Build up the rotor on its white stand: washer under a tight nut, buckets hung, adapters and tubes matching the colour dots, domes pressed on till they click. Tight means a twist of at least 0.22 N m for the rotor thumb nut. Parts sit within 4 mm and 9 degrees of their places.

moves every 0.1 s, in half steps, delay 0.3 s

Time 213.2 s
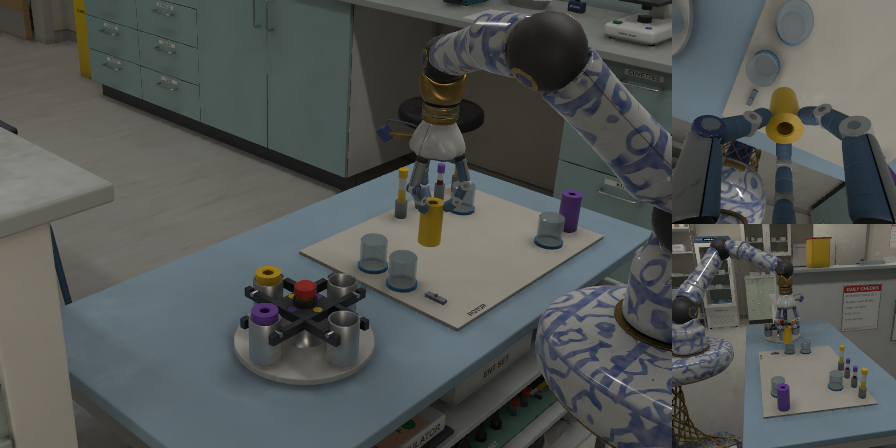C526 R542652581500600501571499571033t500477645i521513645m478512645e565566502

R446486408e518508444
R445488405e516510448
R445490405e514512451
R444492407e512514457
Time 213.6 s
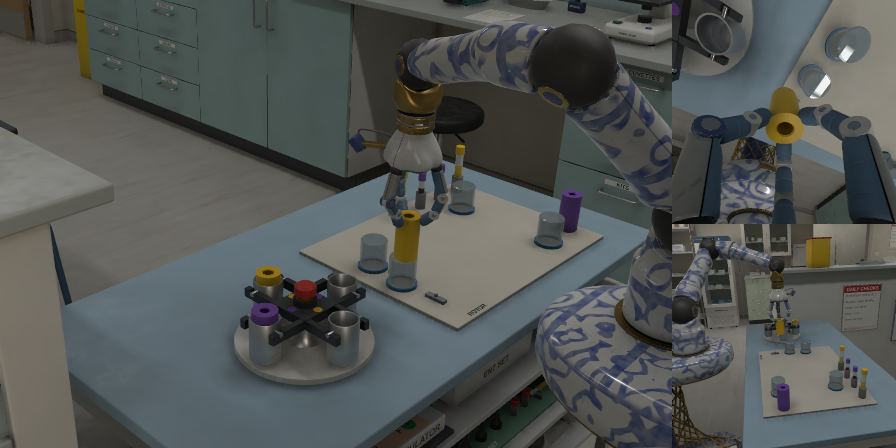C526 R529649560500600501571499570033t500477645i521513645m478512645e569567488

R444494407e508518460
R446496408e506520463
R453500418499500502500e503520470
R459504432
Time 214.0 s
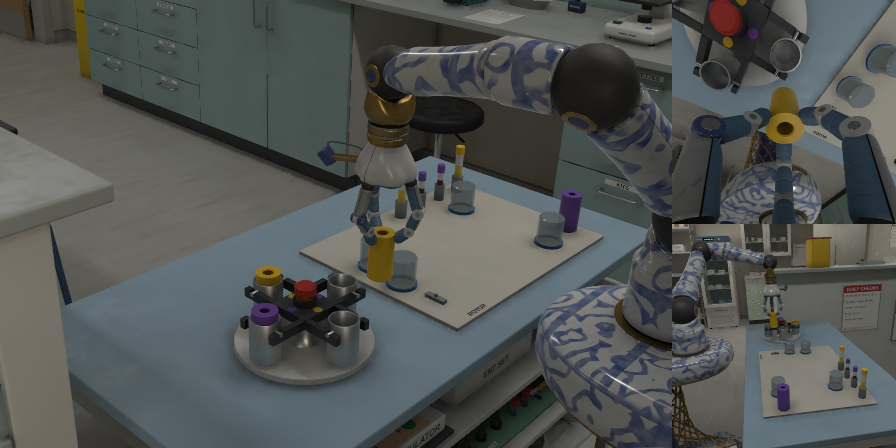C526 R516647540500600501571499570033t500477645i521513645m478512645e571571478

R473508454
R485510475
R494506490t500531482i461477468m540477468
hold
